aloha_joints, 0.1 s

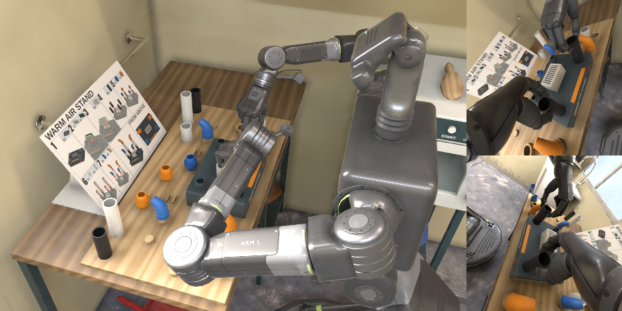R joints 65 83 -64 116 114 -63 -49, 357 -294 160, 0 2 -100, 26 97 2, 29, tips 15 25 124, 24 70 125, 6 68 125, -10 42 56, -22 42 51. L joints 73 11 -76 119 43 -89 59, 354 -100 160, 0 -1 -100, -77 64 -1, 29, tips 15 -25 124, 24 -70 125, 7 -69 125, -10 -42 56, -22 -42 51. Torso joints 277. Base. Camera 90 770 1009, 23 -72 -65, -95 -31 0
[1.268, 0.193, -1.333, 2.080, 0.757, -1.556, 1.034, 0.30, 0.015, -0.025, 0.124, 0.024, -0.070, 0.125, 0.007, -0.069, 0.125, -0.010, -0.042, 0.056, -0.022, -0.042, 0.051, 1.141, 1.451, -1.124, 2.032, 1.994, -1.101, -0.857, 0.30, 0.015, 0.025, 0.124, 0.024, 0.070, 0.125, 0.006, 0.068, 0.125, -0.010, 0.042, 0.056, -0.022, 0.042, 0.051, 0.277, 0.000, 0.000, 0.000]

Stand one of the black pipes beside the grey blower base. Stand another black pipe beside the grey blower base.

[1.267, 0.192, -1.335, 2.077, 0.757, -1.555, 1.032, 0.15, 0.016, -0.040, 0.120, 0.023, -0.062, 0.123, 0.007, -0.062, 0.123, -0.011, -0.042, 0.056, -0.022, -0.042, 0.051, 1.139, 1.450, -1.126, 2.031, 1.993, -1.100, -0.858, 0.15, 0.017, 0.040, 0.120, 0.023, 0.061, 0.123, 0.007, 0.061, 0.123, -0.010, 0.043, 0.056, -0.022, 0.042, 0.051, 0.277, 0.000, 0.000, 0.000]
